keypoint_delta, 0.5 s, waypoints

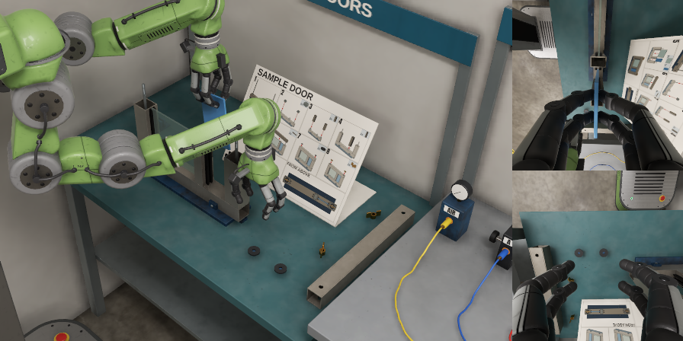R 13 1161 1266, 0 100 0, -75 0 66, 64, tips 18 -41 147, 18 40 146, -18 40 146, -18 -41 147. L -97 1014 1482, 6 99 -8, 67 2 74, 0, tips 18 5 146, 18 -9 146, -18 -9 145, -18 5 145. Base. Camera 2121, 1 64 77, 100 -1 0

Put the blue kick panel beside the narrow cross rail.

R500500500i500500500m500500500r500500500 L499509502500499499500499499t500470480i500544466m500541468r500460469 B500500500
